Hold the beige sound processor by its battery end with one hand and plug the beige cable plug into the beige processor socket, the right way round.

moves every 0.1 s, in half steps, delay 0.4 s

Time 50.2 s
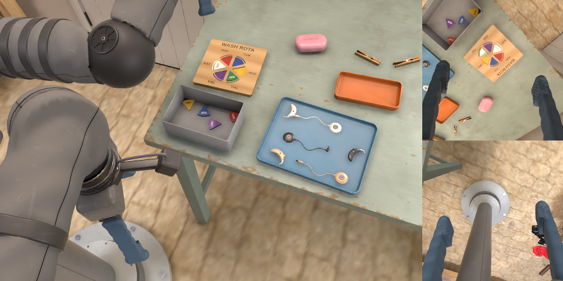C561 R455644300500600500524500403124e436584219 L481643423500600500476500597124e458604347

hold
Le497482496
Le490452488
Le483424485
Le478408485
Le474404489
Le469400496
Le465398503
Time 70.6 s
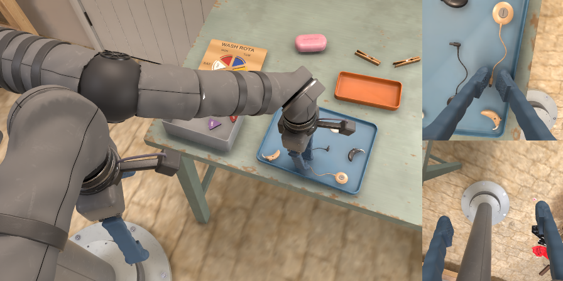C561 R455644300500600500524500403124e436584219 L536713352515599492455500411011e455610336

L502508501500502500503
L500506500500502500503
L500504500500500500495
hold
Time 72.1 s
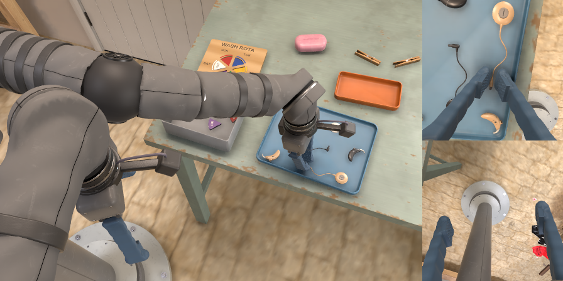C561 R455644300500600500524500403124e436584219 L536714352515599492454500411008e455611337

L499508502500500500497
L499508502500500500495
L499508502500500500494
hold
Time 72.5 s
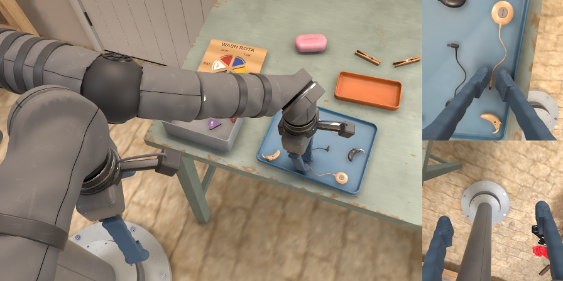C561 R455644300500600500524500403124e436584219 L536715351515599492454500411011e455611337

hold
hold
hold
L500504500
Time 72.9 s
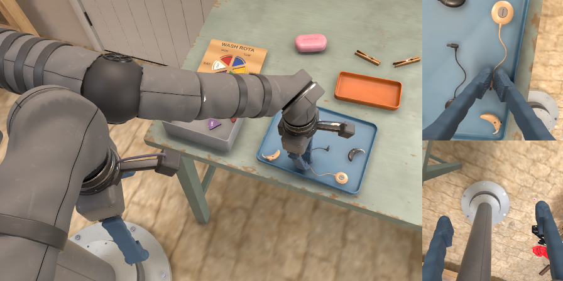C561 R455644300500600500524500403124e436584219 L536715351515599492454500411002e455612337

L500502500
L500498500
L500496500
L500492500
L500488500
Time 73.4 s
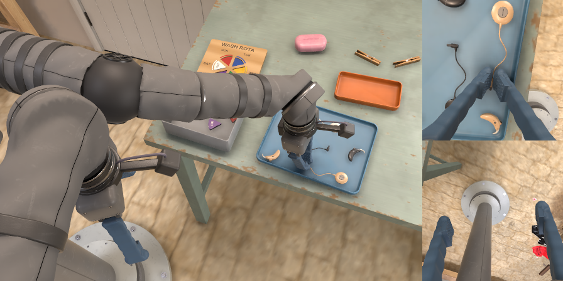C561 R455644300500600500524500403124e436584219 L536715351515599492454500411002e455612337

hold
hold
hold
hold
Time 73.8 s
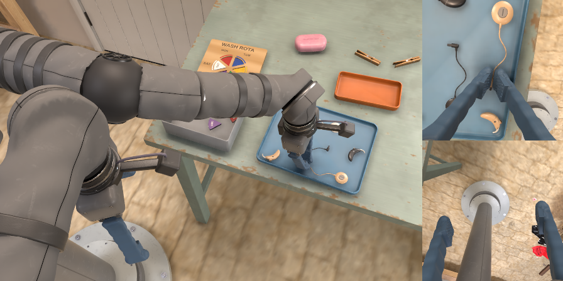C561 R455644300500600500524500403124e436584219 L536714351515599492454500411002e455611336

L503482499496504489500
L503464499492506476500
L503450499490508466500
L500452500490508466500e485410495
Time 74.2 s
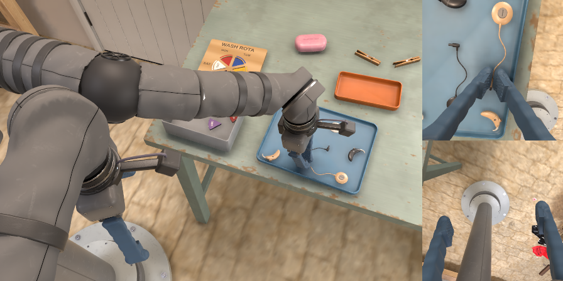C561 R455644300500600500524500403124e436584219 L536713351515599492454500411002e455610336

L499460502492508467500e489422508
L499470502490508466500e491442509
L497484501490506466500e492470498
L498498499490506466500e495496493
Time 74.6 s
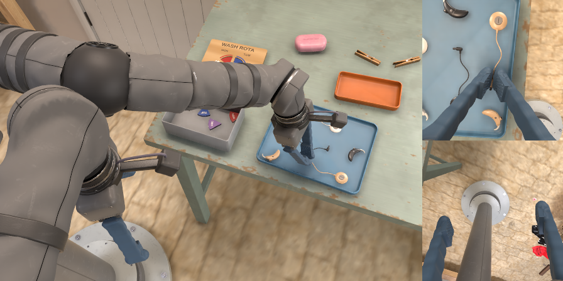C561 R455644300500600500524500403124e436584219 L537706351531594486451503413002e452598334

L500510500490508466500e501516494
L499522502491508464500e506534496
L501534503489508463500
L500540504491506464500e508574488
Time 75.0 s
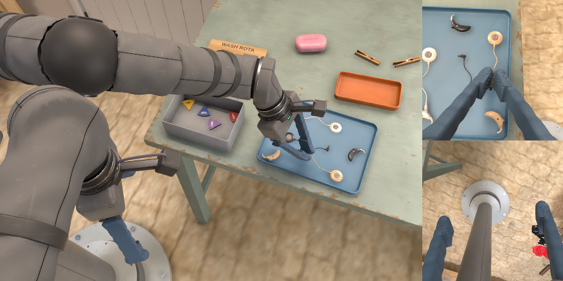C561 R455644300500600500524500403124e436584219 L536703351548585479448508415002e451591334

L501536503493504474500e503572484
L502528501e498556481
L503518499501500494500e499532488
L501512498501500498511e498516495
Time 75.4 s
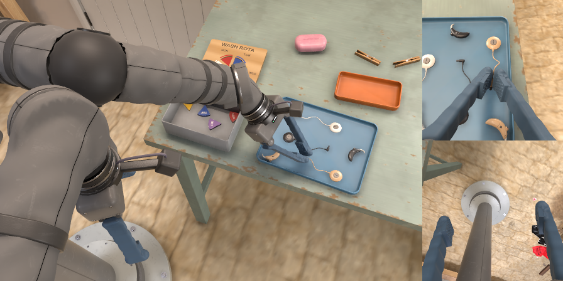C561 R455644300500600500524500403124e436584219 L536708351563572471447513417002e452599333

L500504500
hold
hold
hold
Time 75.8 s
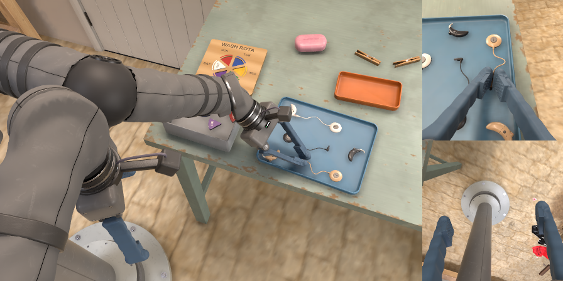C561 R456644300500600500524500403124e436584219 L536712351567567470447516417002e452606331

hold
hold
hold
hold
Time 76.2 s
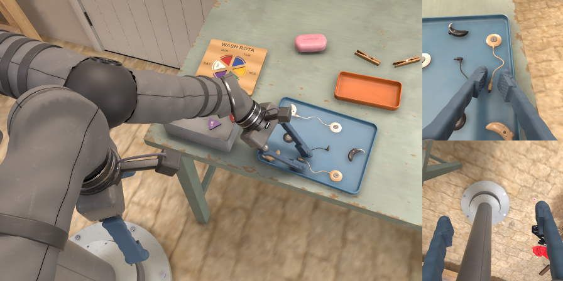C561 R455644300500600500524500403124e436584219 L536712352567567470447516417017e452606331

L501502498505502513500
L501502498511504528500
L504502497515504538500
L503502499517504542500
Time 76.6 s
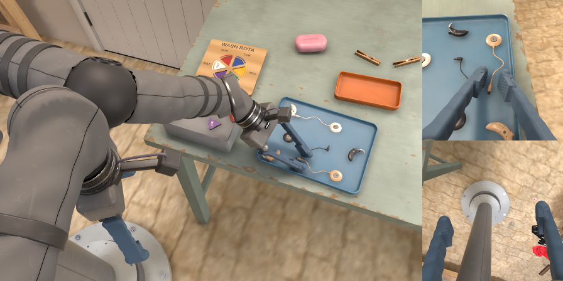C561 R455644300500600500524500403124e436584219 L536712352567568470447516417017e452606331

L503502499517504542500e506482519
L504500500518504540500e507500517
L503502499516504539500
L502506501518504540500
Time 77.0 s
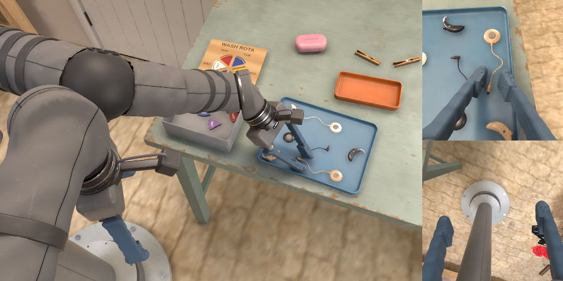C561 R455644300500600500524500403124e436584219 L536713351553581474442511419017e453602333

L500508500517504542500
L499508502518504540500
L496506503513502529500
hold
